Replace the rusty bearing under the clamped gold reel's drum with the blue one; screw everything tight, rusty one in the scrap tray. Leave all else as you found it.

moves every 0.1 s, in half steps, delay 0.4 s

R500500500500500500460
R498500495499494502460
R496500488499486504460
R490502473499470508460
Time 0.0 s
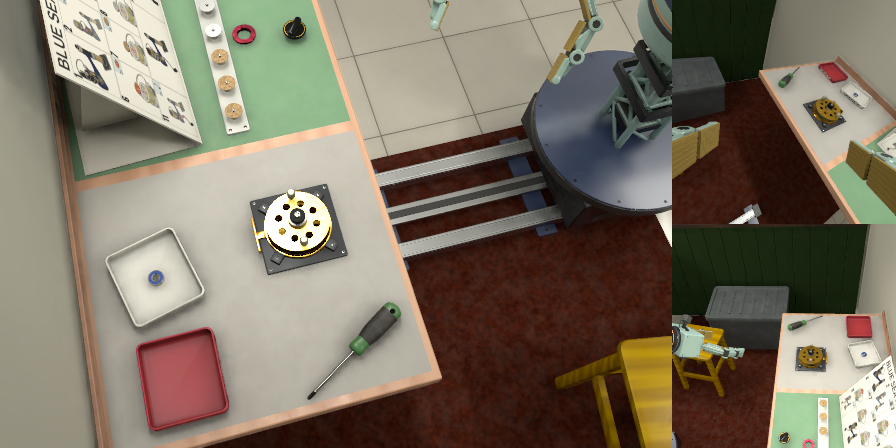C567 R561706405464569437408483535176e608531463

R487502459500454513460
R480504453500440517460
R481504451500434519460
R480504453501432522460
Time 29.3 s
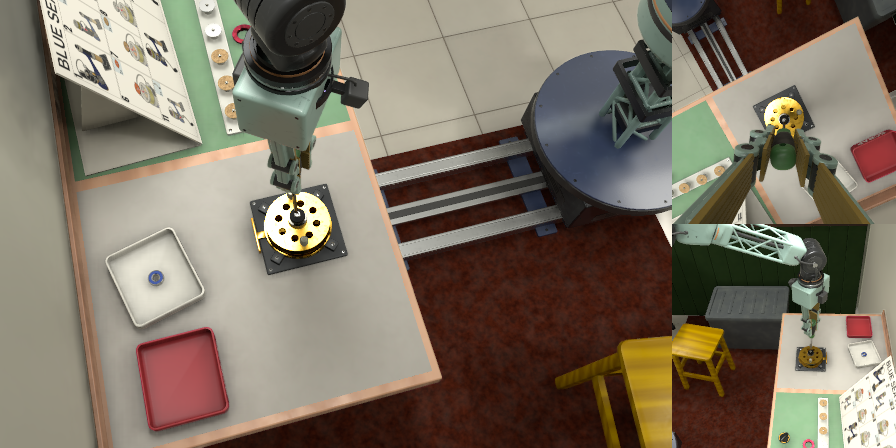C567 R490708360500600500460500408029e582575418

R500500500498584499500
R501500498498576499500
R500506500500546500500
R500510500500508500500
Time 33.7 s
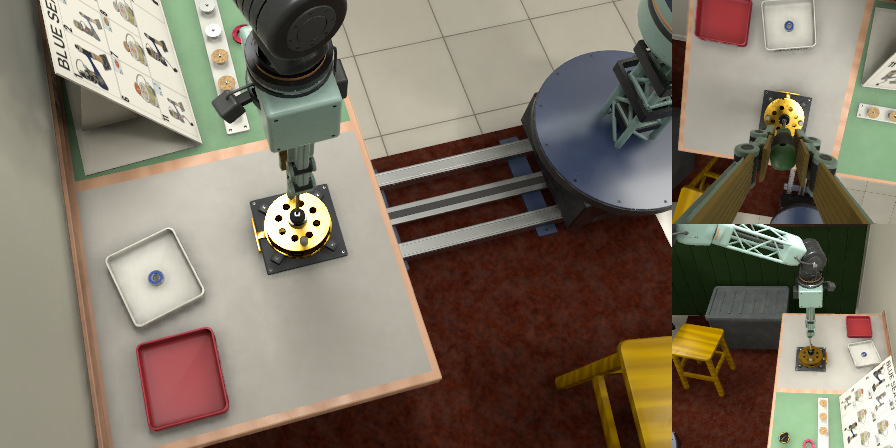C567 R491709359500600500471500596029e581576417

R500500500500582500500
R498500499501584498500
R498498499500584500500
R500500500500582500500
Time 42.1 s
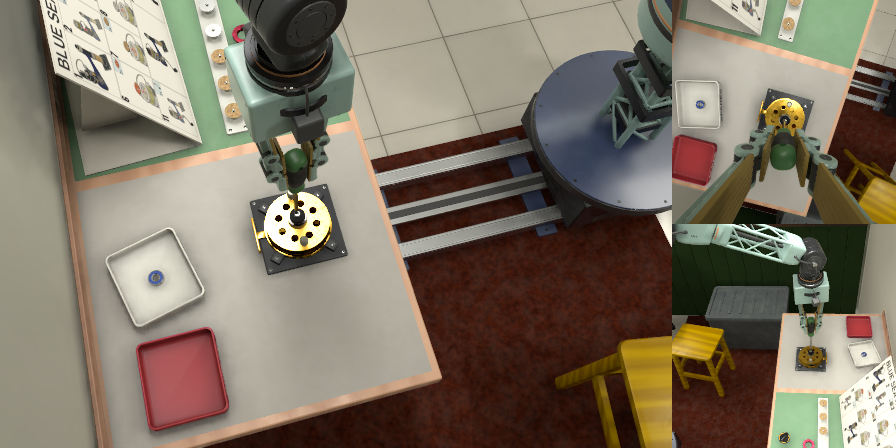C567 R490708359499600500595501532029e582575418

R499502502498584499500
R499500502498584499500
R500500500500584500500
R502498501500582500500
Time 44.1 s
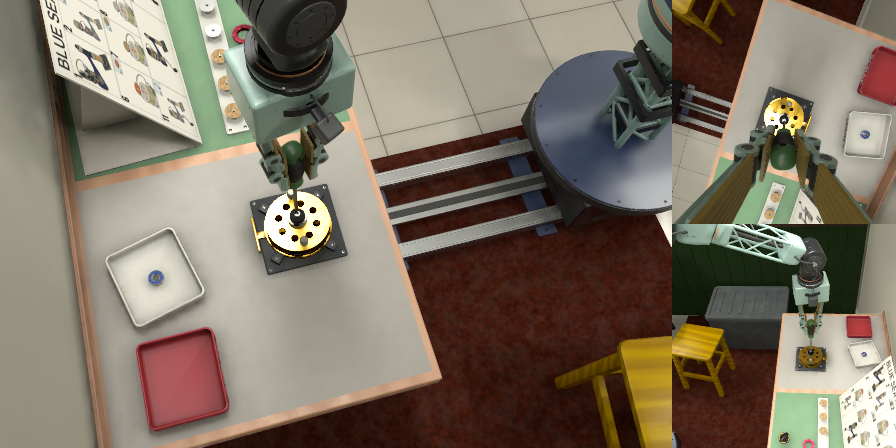C567 R491708360500600500407500462029e582575418

hold
hold
R498506499500494500500
R498504499500466500500
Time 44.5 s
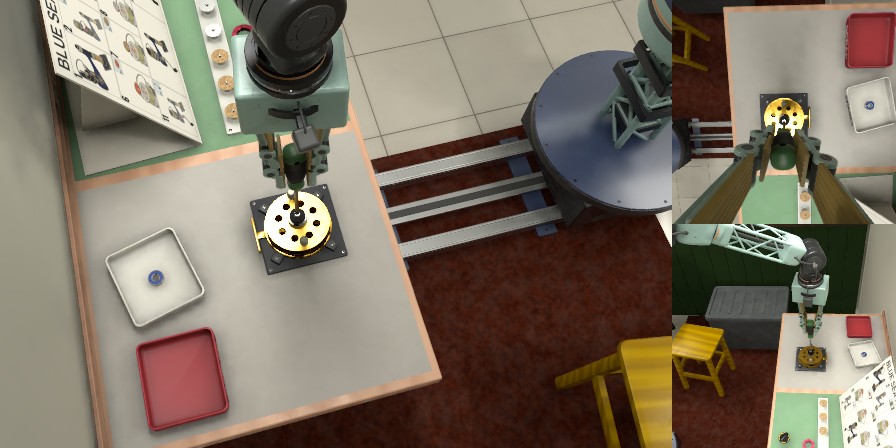C567 R491709360500600500401500490029e582576417

R499504502500436500500
R499504502500420500500
R499504502499416502500
R500504500500416500500
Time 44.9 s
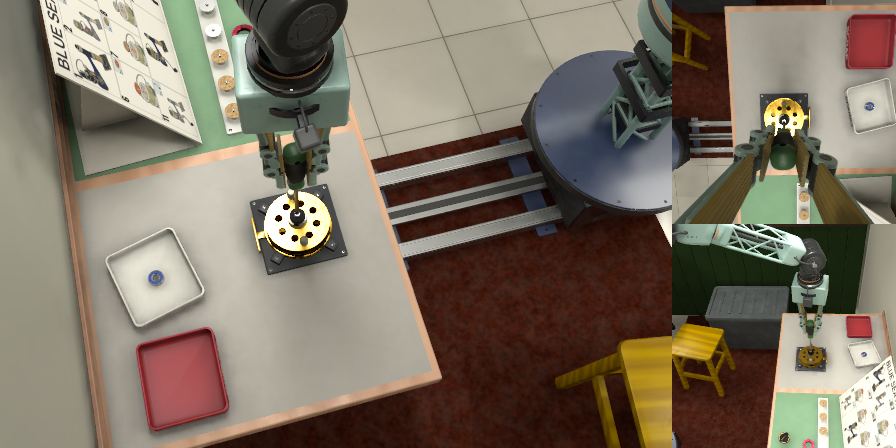C567 R491709360500600500401500486029e582576418

R500504500502416501500
R498504499502416501500
R498504499500416500500
R497504501500414500500
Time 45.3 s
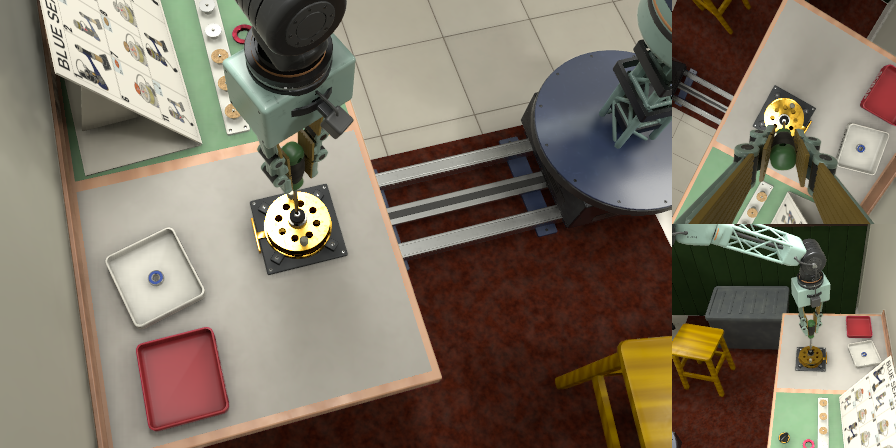C567 R491709360500600499424499435029e582575418

R500504500499414502500
R500504500499416502500
R500504500501416503500
R498504499502416501500
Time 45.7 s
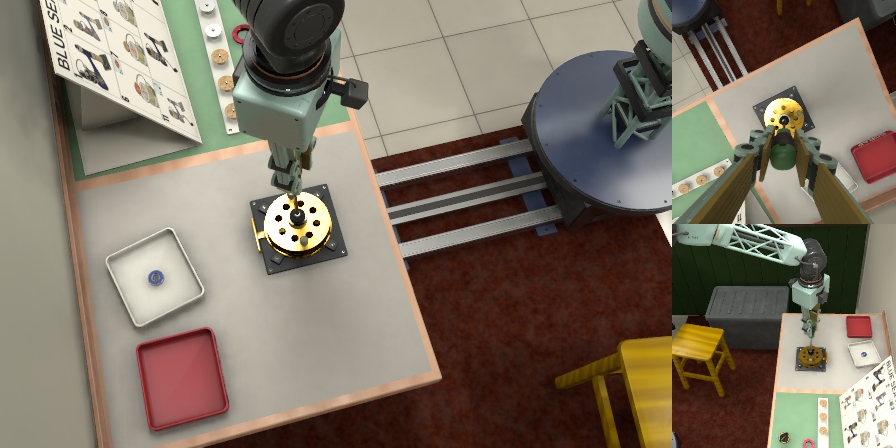C567 R490709360500600500475500403029e581576418

R498504499500416500500
R498504499500416500500
R500504500499414502500
R500504500499416502500
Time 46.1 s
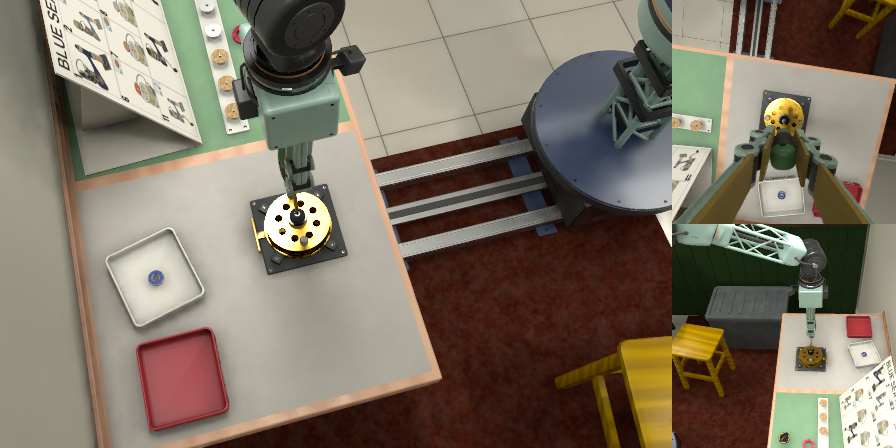C567 R490709360500600500535500406029e581576418

R500504500499416502500
R498504499499416502500
R500504500499416502500
R501504498501416503500
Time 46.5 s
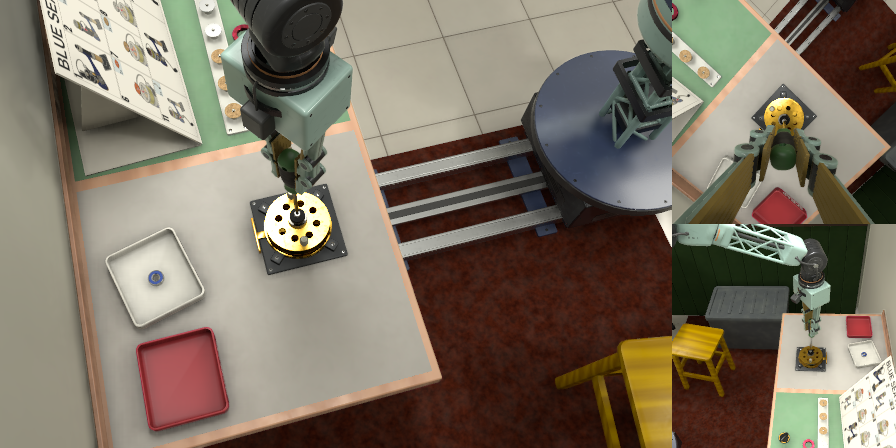C567 R490709360500600500582500443029e581576418

R501504498501416503500
R500504500499416502500
R498504499500416500500
R500504500500416500500
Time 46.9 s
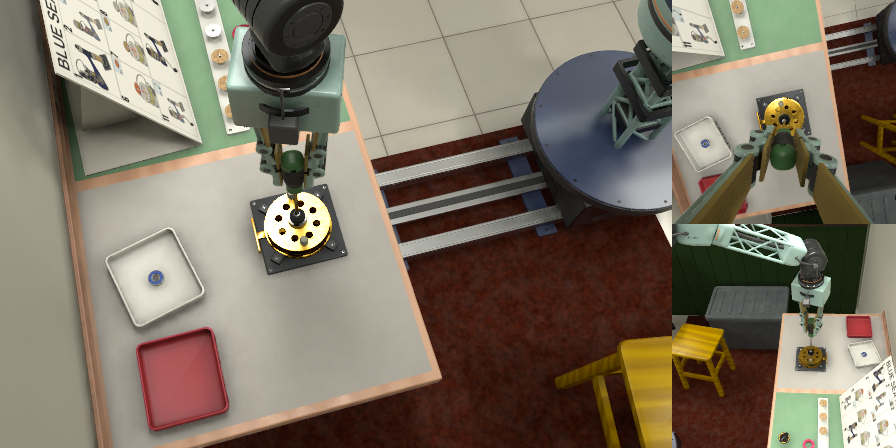C567 R490709359500600499600500499029e581576418

R500504500499416502500
R502504501499416502500
R500504500499416502500
R498504499502416501500
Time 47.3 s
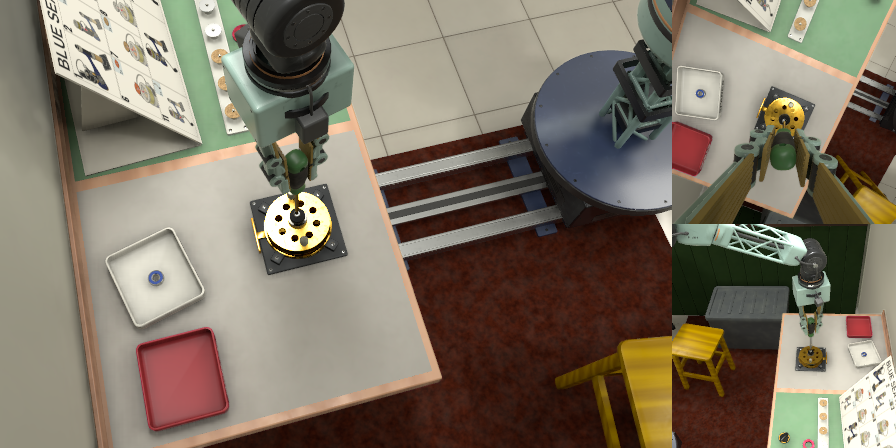C567 R490709359500600500582500557029e581576417

R500504500500416500500
R500504500499418502500
R502504501499418502500
R500504500499438502500
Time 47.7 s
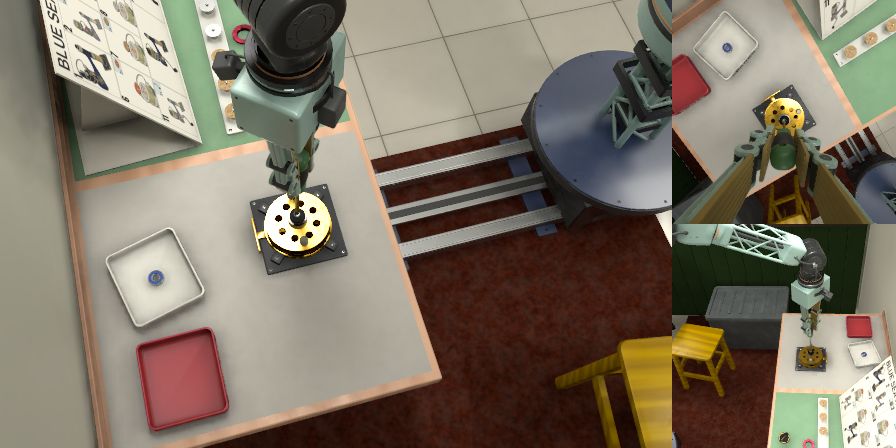C567 R491709359500600500535500594029e582576418

R498504499500470500500
hold
hold
hold
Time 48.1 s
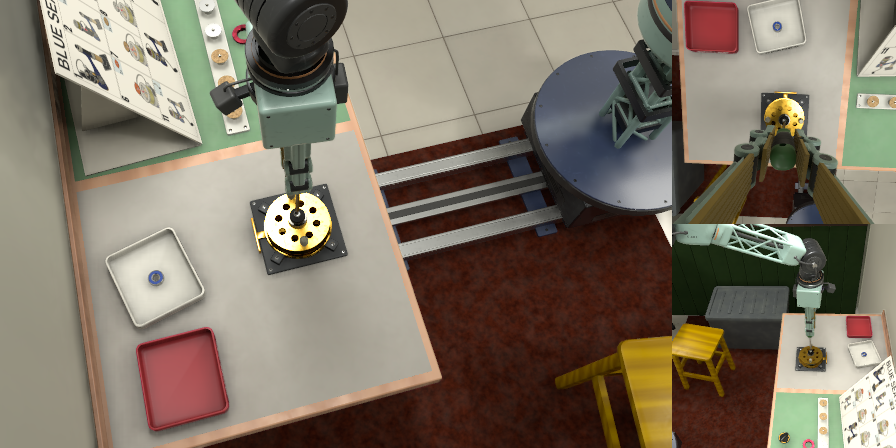C567 R491709359500600500477500597029e582576418

R500500500
R501492498
R502482494501500503500
R505472487504500506500
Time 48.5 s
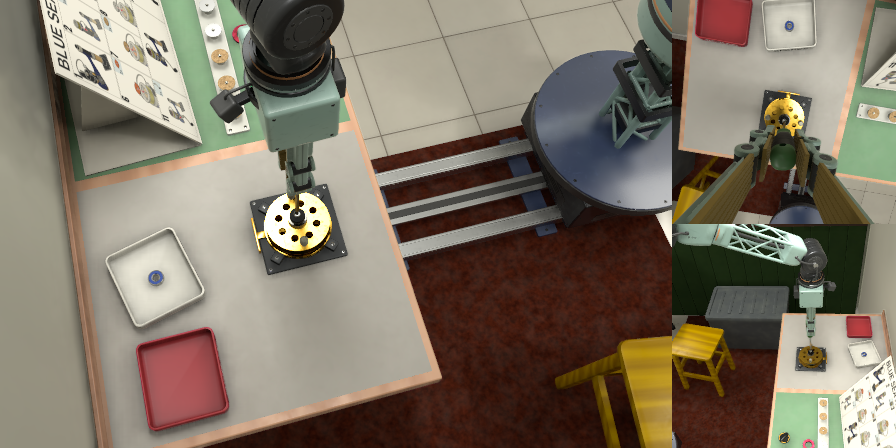C567 R491709359500600500470500596029e581576417

R513472462513502511500
R523478438521502518500
R534488414529502527500
R540494404533504535500
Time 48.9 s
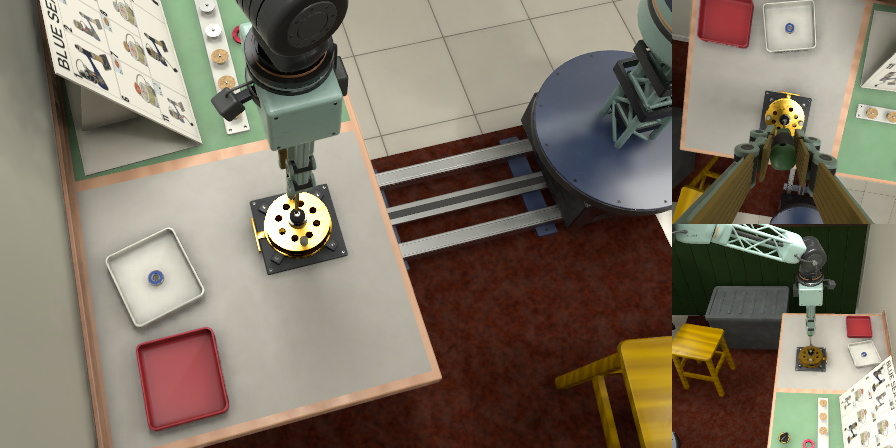C567 R491706359499600500470500596029e582575417

R545504399533504539500
R550512399533504545500
R552522404532502549500
R555528409528500554500
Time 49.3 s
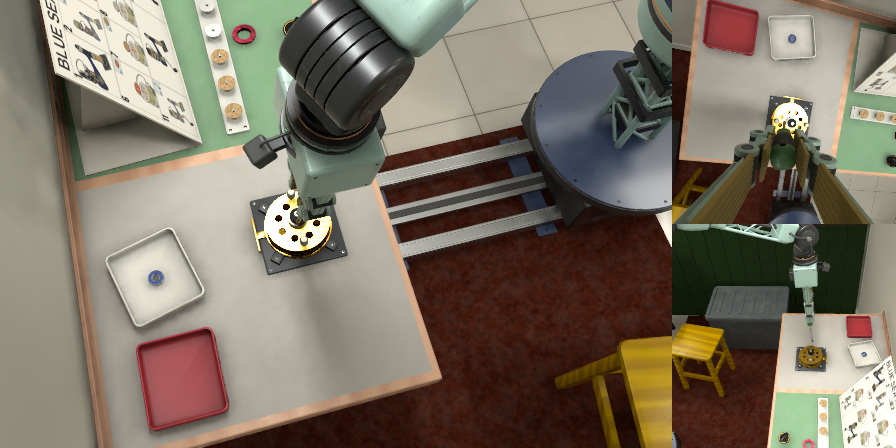C567 R496702345486598514473482595029e590575406

R557542416524498559500
R559550421521494562500
R556560429518486565500
R554568441515480567500
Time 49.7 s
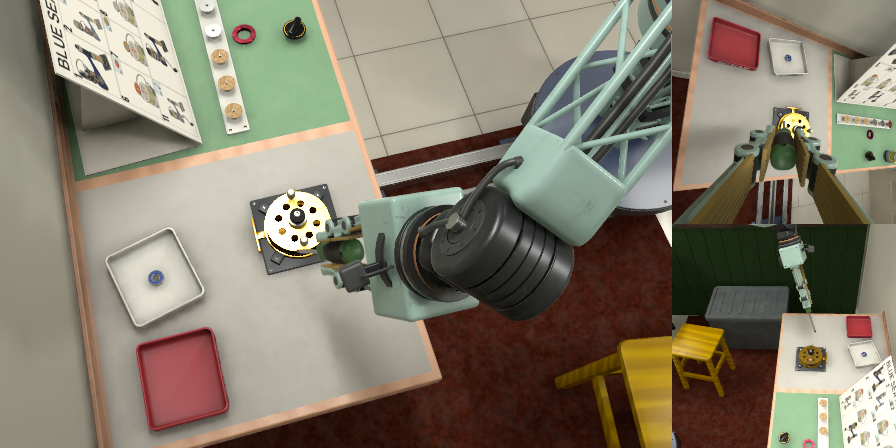C567 R506705326459584535486456589029e605584383

R550574458508474564500
R544576471502468560500
R536572487497460552500
R527568497489456543500
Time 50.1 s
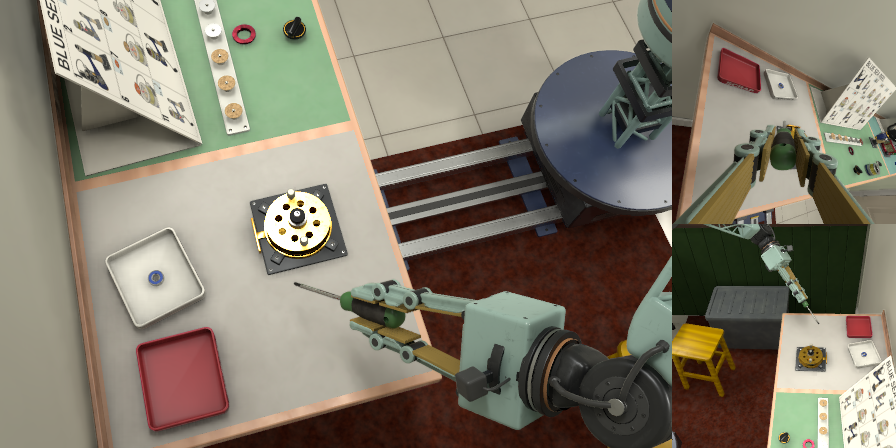C567 R517716311427554542504442582029e623599362

R518560510481454530500
R507554517476454519500
R498548523470452509500
R490544524462452500500
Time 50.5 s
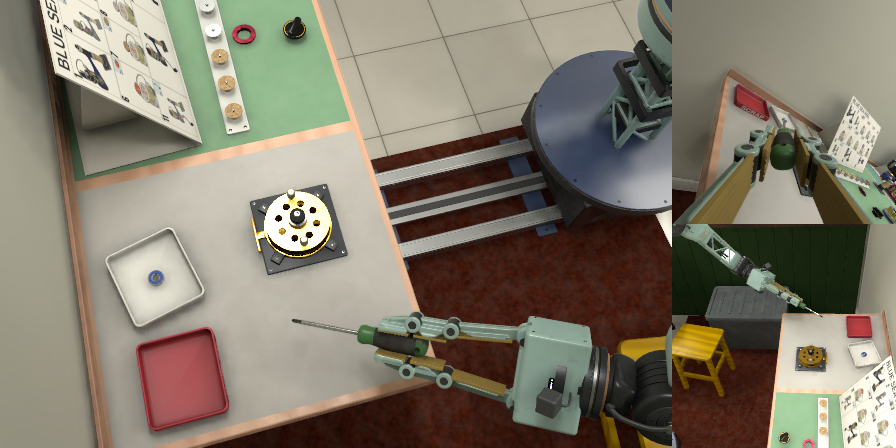C567 R526731305404519521507445583029e633615349

R483540526455454489500
R480542523453458482500
R483544519460466482500
R485544514469474485500
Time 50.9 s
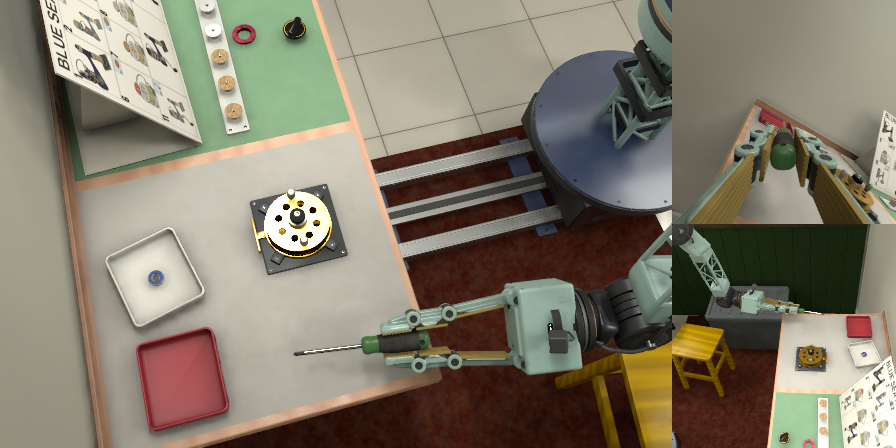C567 R527742309401507485483462591029e627622350

R490540509482486492500
R492530504
R497520501
R497508501500500500517
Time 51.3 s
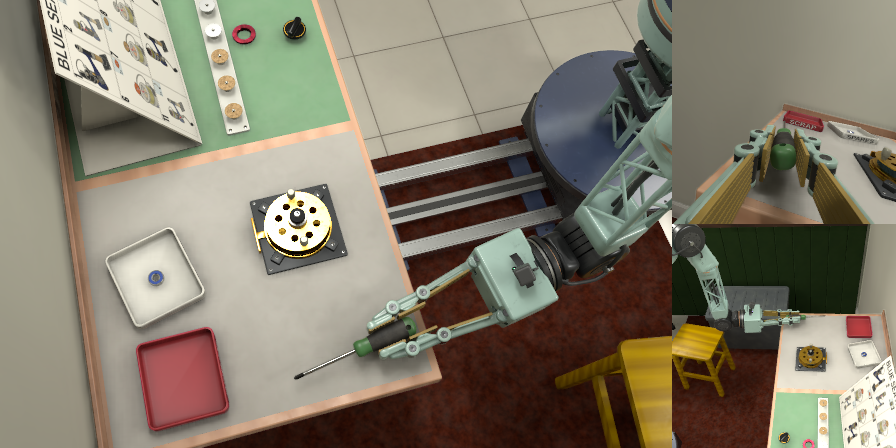C567 R525750313410509457456494590029e609624359

hold
hold
hold
hold
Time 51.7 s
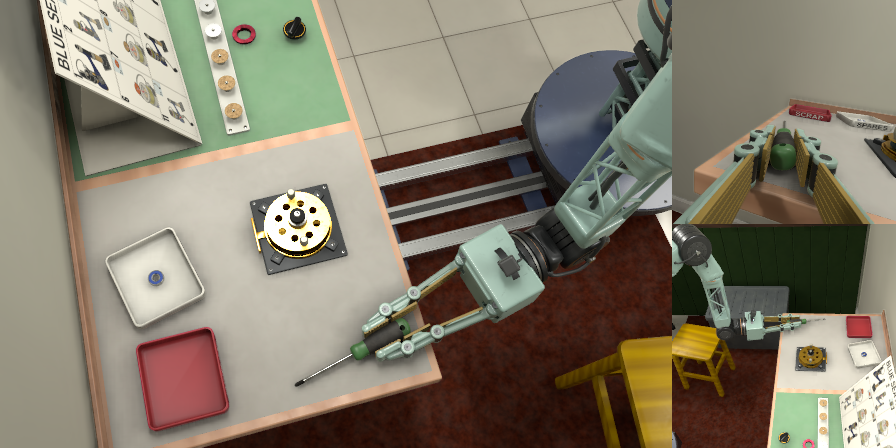C567 R524756314412508453452500588029e603631361

hold
hold
R500502500
hold
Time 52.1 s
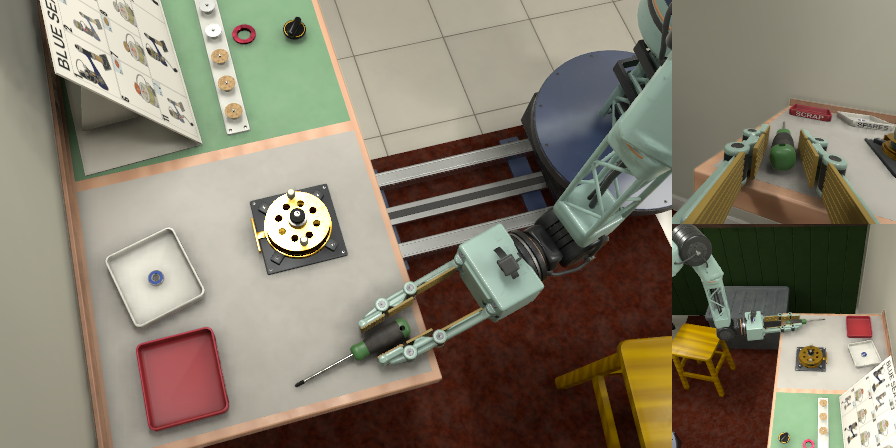C567 R523756314413509452452500588046e603631362

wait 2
R502488501
R503472503503500499490
R502450511503502497500
R495438521505504493500
R481434538508506488500
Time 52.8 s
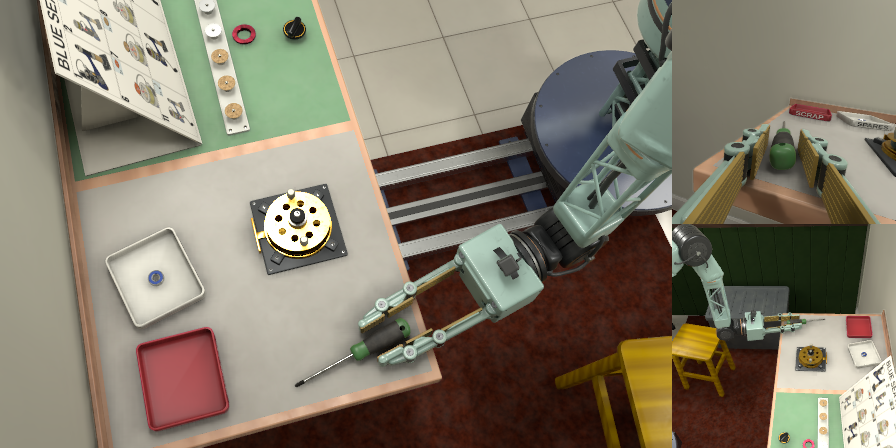C567 R523756314413509452452500588046e603631362

R464436555511510481500
R451446570513512475500
R443454578514512471500
R439468585514514471500
